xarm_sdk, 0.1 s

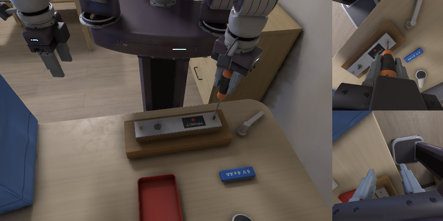R 277 -237 247, -1 0 -100, -100 -3 1, 52. L 285 198 230, 0 0 -100, 62 78 0, 30. Base. Camera 694 69 621, -62 -4 -79, -9 100 2
right.set_servo_cartesian([277.2, -237.4, 247.2, 179.5, 0.1, -88.0])
right.set_gripper_position(471)
left.set_servo_cartesian([285.4, 198.1, 229.8, 179.9, -0.1, 141.7])
left.set_gripper_position(269)
base.move(0.0, 0.0, 0.0)

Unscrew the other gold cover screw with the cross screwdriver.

right.set_servo_cartesian([276.9, -237.3, 247.3, 179.4, 0.1, -88.0])
left.set_servo_cartesian([284.0, 198.3, 228.3, 180.0, -0.3, 143.2])
left.set_gripper_position(188)
base.move(0.1, -0.1, 0.0)
